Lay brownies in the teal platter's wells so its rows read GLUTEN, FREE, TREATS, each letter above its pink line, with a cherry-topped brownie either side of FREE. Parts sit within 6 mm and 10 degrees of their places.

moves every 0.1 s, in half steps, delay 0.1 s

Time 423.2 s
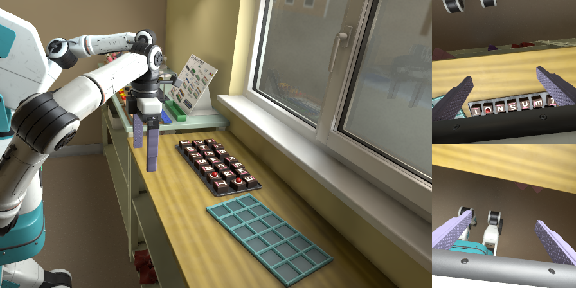C525 R466610453500600500543500410128e436562387 L448615549500600500457500590128e376568551

hold
R500494500 L500494500
R500482500e500482500 L500482500e500482500
R500466500e500464500 L500466500e500464500
R500452500e500456500 L500452500e501456498
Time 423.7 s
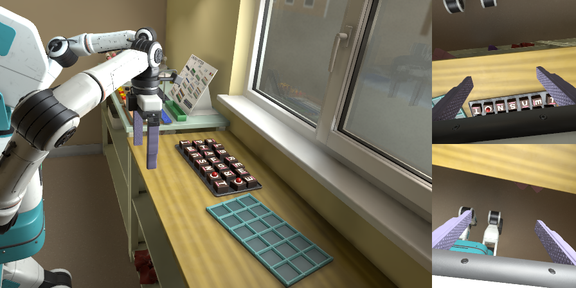C525 R466606453500600500543500410128e435558387 L448611549500600500457500590128e376564551

R500450500e499458502 L500450500e502458496
R500456500e499458502 L500454500e501460498
R500460500e500460500 L500460500e500460500
R500466500e501460498 L500468500e498460504
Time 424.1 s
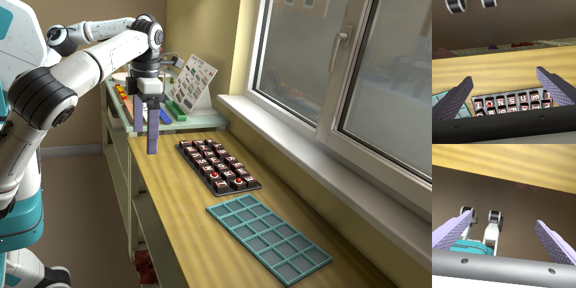C525 R466597453500600500543500410128e435551387 L448601549500600500457500590128e376557550

R500482500e502470496 L500482500e497470505
hold
hold
hold
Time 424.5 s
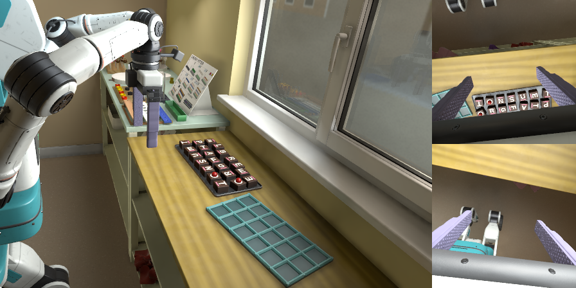C525 R466594453500600500543500410128e435545387 L448598549500600500457500590128e376551551

hold
hold
B501500497
B504500489
B509500479
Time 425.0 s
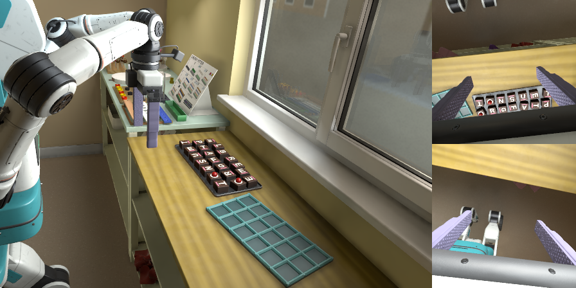C525 R466593452500600500541500409128e435545386 L450598548500600500458500591128e378551551

B513500469
L503502499 B516499459
R501500498 B520499451
L501500496 B523499443
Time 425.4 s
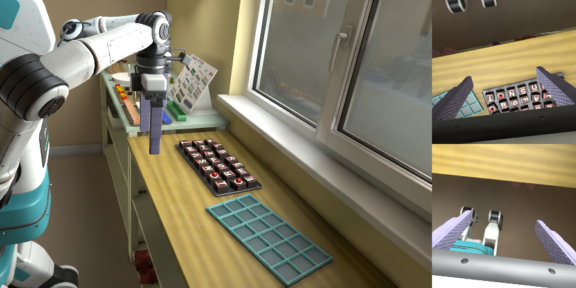C525 R471593443500600500532500405128e434545382 L464598540500600500467500595128e390551551

B525499437
R501500498 L502500499 B528498431
B530498426
B531498423
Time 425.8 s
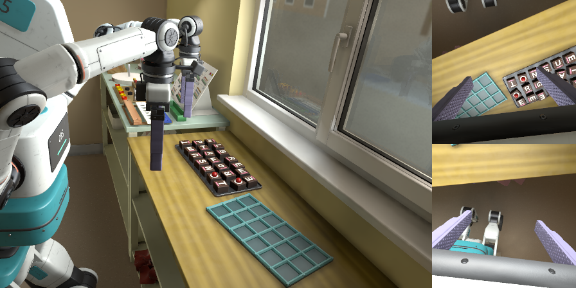C525 R478593424500600500513500401128e430545372 L490598521500600500487500599128e418551546

B531497421
B532497420
B532498420
B531498422
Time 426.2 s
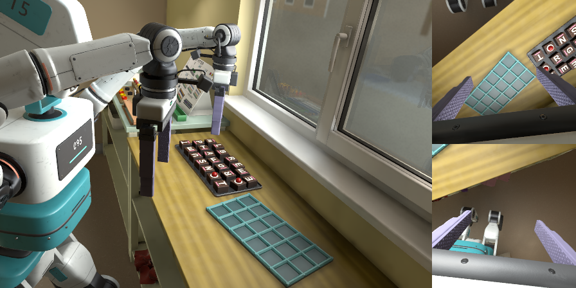C525 R481593400500600500489500401128e422545360 L516598490500600500511500599128e452551532

B530498425
B528498429
B526498435
B523499442
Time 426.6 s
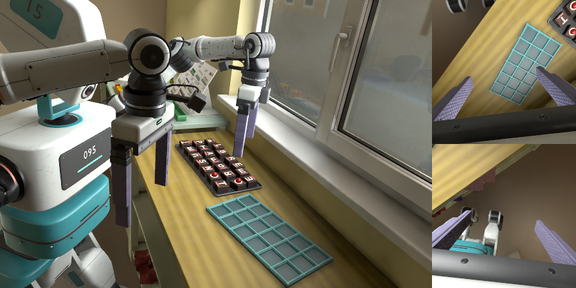C525 R479594377500600500467500406128e412545352 L533598457500600500533500594128e481551512

B520499449
B517499457
B514499466
R501500502 L499500503 B510500476
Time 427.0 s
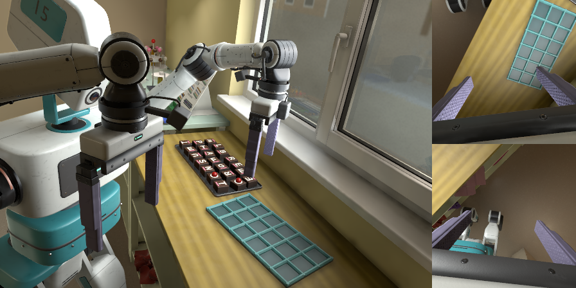C525 R474593363500600500453500411128e404545348 L540598434500600500546500589128e497551495

B505500486
L500498504
hold
R500500500
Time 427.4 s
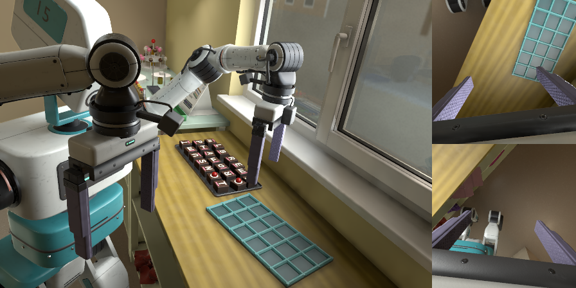C525 R473593360500600500450500413128e401545347 L541598429500600500550500587128e502551489

hold
hold
hold
E504502
E523510
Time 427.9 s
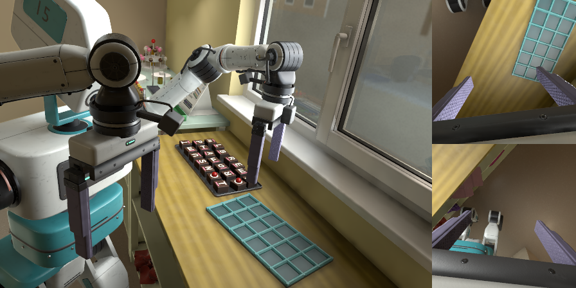C525 R473593360500600500450500413128e401545347 L541598429500600500549500587128e501551490

E554524
E587538
E611549
E619553
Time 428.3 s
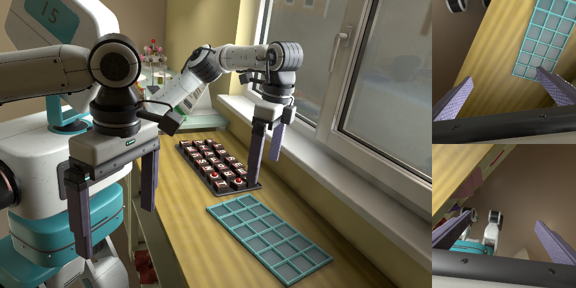C525 R473594360500600500450500413128e401545347 L541598429500600500549500587128e502551490

E609548
E582536
hold
hold
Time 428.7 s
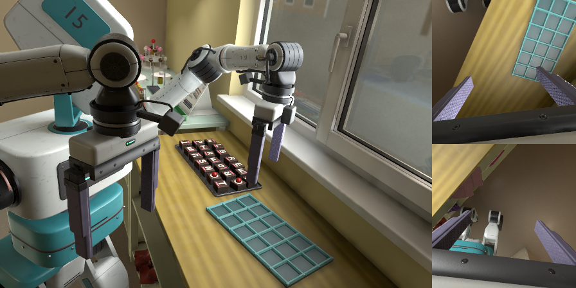C525 R473594360500600500450500413128e401545347 L541598429500600500549500587128e502551490

hold
hold
hold
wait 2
L498506508500494500460
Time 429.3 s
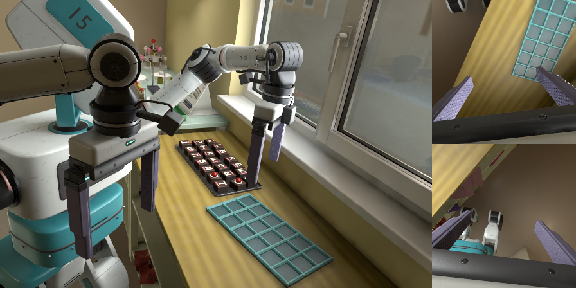C525 R473594360500600500450500413128e401545347 L541598429500600500549500587128e502551490

L498514520500488500460e508506528
L497528536500478500460e512510551
L495540552500470500500
L495548566500464500460
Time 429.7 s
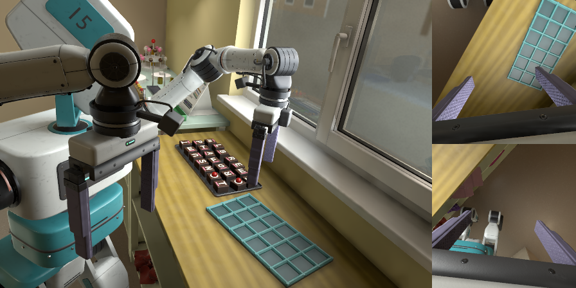C525 R473593360500600500450500413128e401545347 L540603435500600500538500592113e503552496

L493554574500462500460e509524588
L493558576500462502472e516542591
L495558576500462502500e513548586
L495558576500462500500e507552583
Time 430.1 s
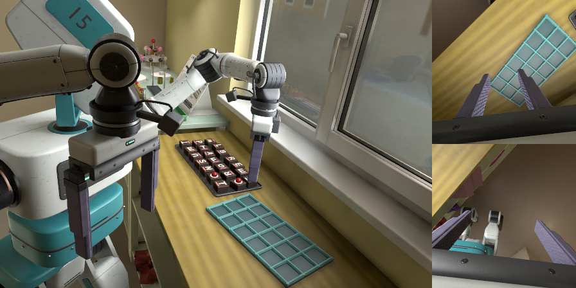C525 R473594360500600500450500413128e401545347 L539615451500600500511500599056e505557515

L493558576500462500500e502554580
L493558576502464502500e499560575
L492558578502464500500e495564573
L492558578502462500500e487566571
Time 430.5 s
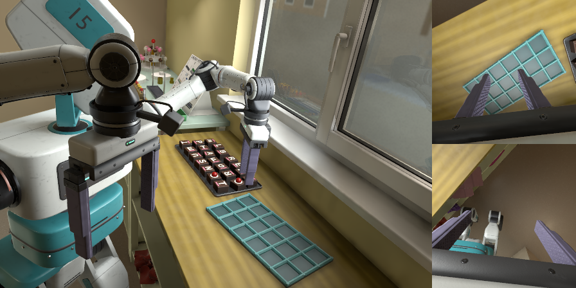C525 R473594360500600500450500413128e401545347 L538627468500600500482500598056e505569533

L493558576500462500500e484572566
L495558576500462500500e481578561
L495558576502462500500
L493556576502462502500
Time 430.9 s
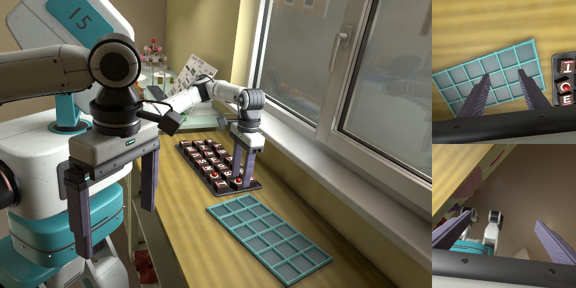C525 R473593360500600500450500413128e401545347 L536640484501600499455501589056e502586548

L493552576500462500500
L492548578500462500500
L493542576502462500500
L493536576502462500500
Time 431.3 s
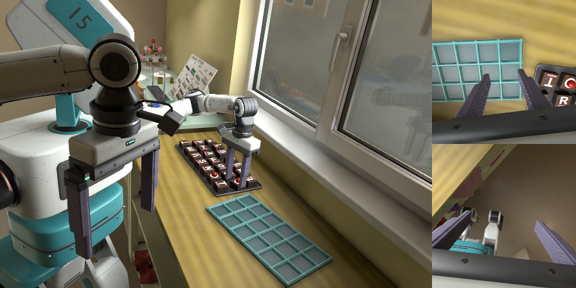C525 R473593360500600500450500413128e401545347 L534652501500600499431501572056e493603559

L495530576502462500500e452554527
L492524578502464500500e448538524
L492518578502464500500e449532520
L495516576502462500500e451520519
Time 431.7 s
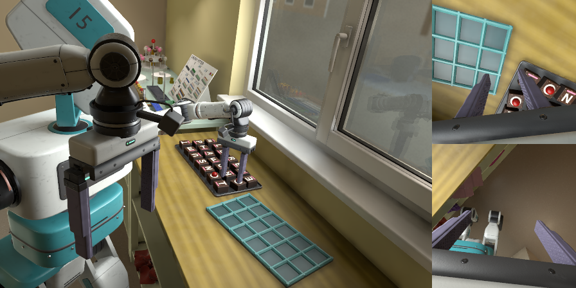C525 R473593360500600500450500413128e401545347 L533658518500600500414500550056e482616565

L495516576502462500500e449510518
L493514576500462500500e452506515
L495514576500462500500e452496515
L495516576502462500500e454490513
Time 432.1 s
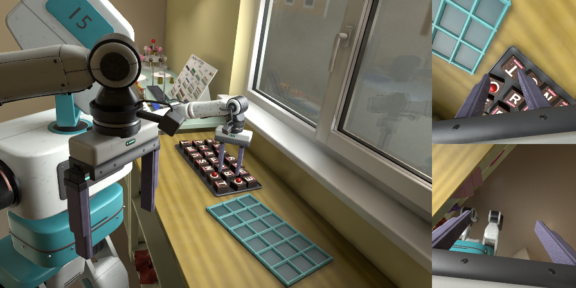C525 R473594360500600500450500413128e401545347 L531661535500600499403500523056e471620569

L493514576502462500500e457484512
L493514576500462500500e459480510
L493516576500464500500e462476508
L495516575502464500500e466472507
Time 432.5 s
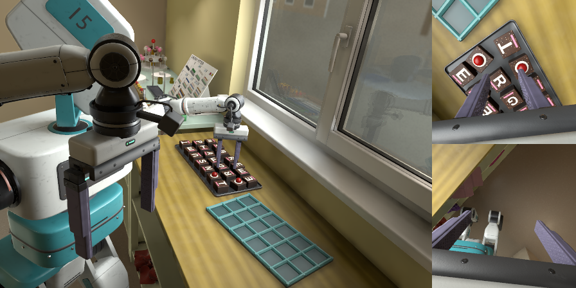C525 R473593360500600500450500413128e401545347 L530664552499600499400499494056e461617572

L493514572502462498500e473478505
L495514562500462498500
L495514552500464500500
L496514538502470500500
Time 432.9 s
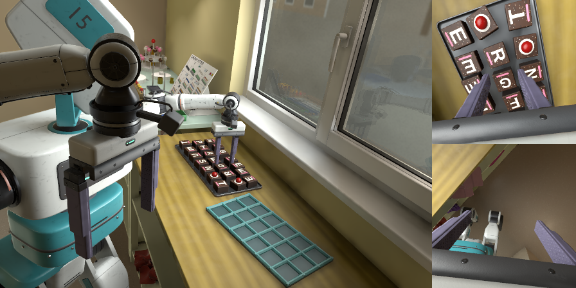C525 R473593360500600500450500413128e401545347 L529668566500600499406500466056e455612573

L499512524502476500500
L500508512500486500500
L499504504500494500500
hold
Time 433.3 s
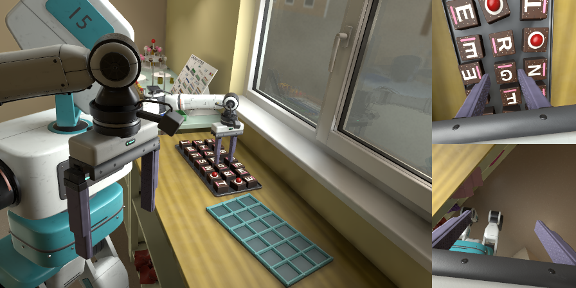C525 R473594360500600500450500413128e401545347 L528670571500600500412499453056e454612573

L500500500
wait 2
L496504497
L495510497500502498500
L495520497
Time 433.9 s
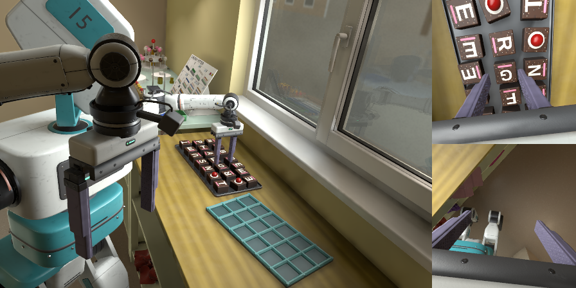C525 R473594360500600500450500413128e401545347 L528670571500600500412500452056e453612573

L498528498500502500500
L500524498e498508500
L500514500
L500506500
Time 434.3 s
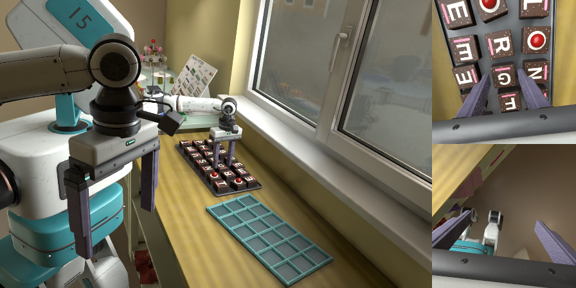C525 R473594360500600500450500413128e401545347 L527675570500600500411500454056e452613573

L500502500
hold
hold
L500506500
L498510500500500500492
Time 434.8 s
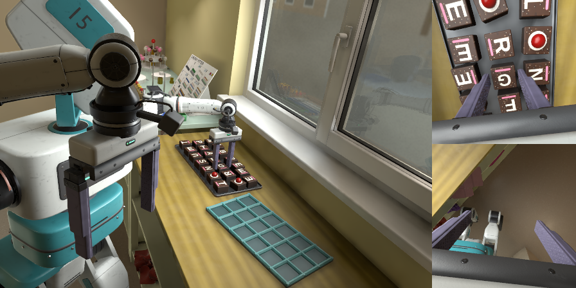C525 R473593360500600500450500413128e401545347 L527676570500600500411500454056e452613573

L498512502
L500508500
L502504500
hold
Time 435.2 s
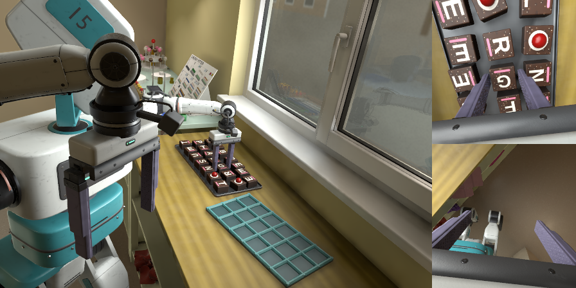C525 R473593360500600500450500413128e401545347 L527678570500600500411500454048e452613573

hold
hold
hold
L500500500500500500497
hold
L500500500500500500496
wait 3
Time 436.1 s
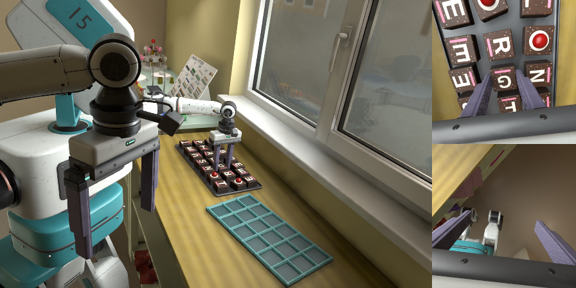C525 R473594360500600500450500413128e401545347 L527678570500600500411500454046e452613573

hold
hold
L500490500
L500478500
L500462500
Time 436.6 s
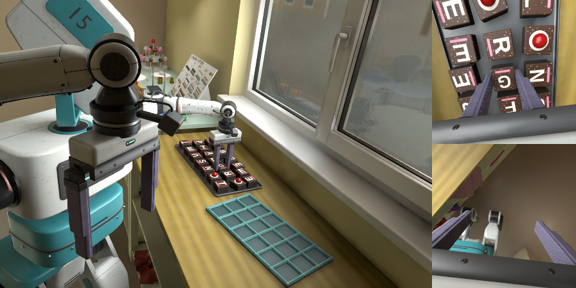C525 R473594360500600500450500413128e401545347 L527677570500600500411500454044e452613573

L498450498500500502500
L501452494500504502500
L506460489500512500500
L511472476500522500500e512486500
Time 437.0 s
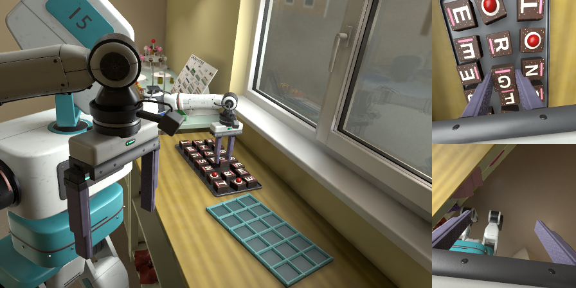C525 R473593360500600500450500413128e401545347 L527668570500600500411500455044e453611573

L516484462500530500500
L522492453500536500500
L525498450500536500500
L523500448500536500500
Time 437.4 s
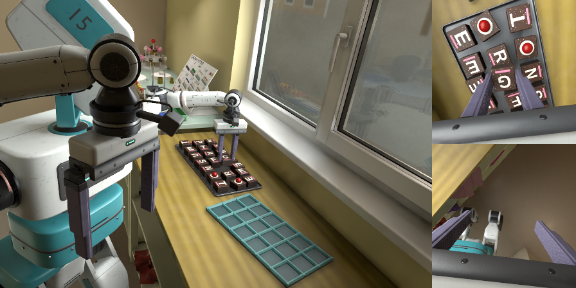C525 R473594360500600500450500413128e401545347 L531664563500600500403500474044e457609573

L523500448500538500500
L523500446500538500500
L523500446500536500500
L525500448500536500500
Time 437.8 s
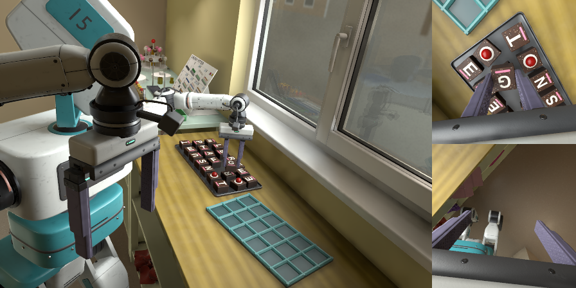C525 R473593360500600500450500413128e401545347 L536664551500600500400500503044e465608572

L525500448500538500500
L523498448500538500500
L523498448498536500500
L523500446498536500500
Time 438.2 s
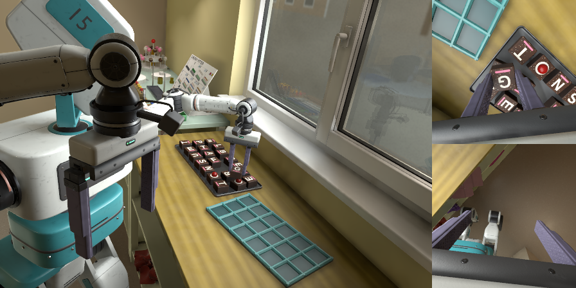C525 R473594360500600500450500413128e401545347 L541664539500600501405499530044e473608569

L523500446500536500500
L523502448500538500500
L523504450500538500500
L522510453500536500500
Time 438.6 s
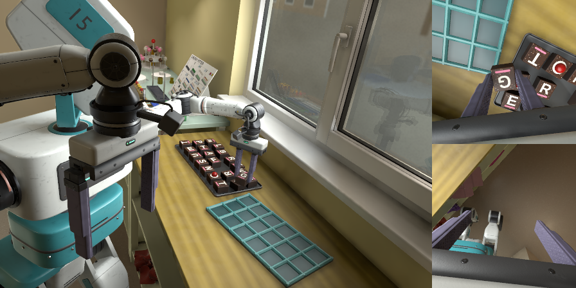C525 R473594360500600500450500413128e401545347 L546664528500600500417499556044e482607566

L521516459500536500500
L515518468498532500500
L511516476498526500500
L507512485500516498500
